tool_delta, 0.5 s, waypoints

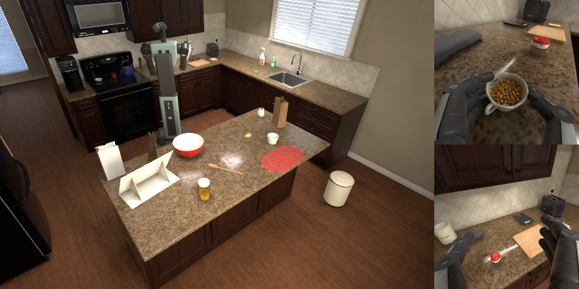R -452 957 3834, -22 22 95, 97 -1 22, 113, tips 0 -66 145, 23 65 147, 0 65 147, -23 65 147. L -777 1352 3840, 36 38 85, 92 -2 -38, 56, tips 0 38 145, 23 -29 146, 0 -36 147, -23 -30 146. Base. Camera 2303, 0 59 81, 100 0 0

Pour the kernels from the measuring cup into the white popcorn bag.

R500500500500500500501t500499500i500500500m500500500r500500500 L501499499500500500484t500489498i500504499m500511499r500506499 B500500500
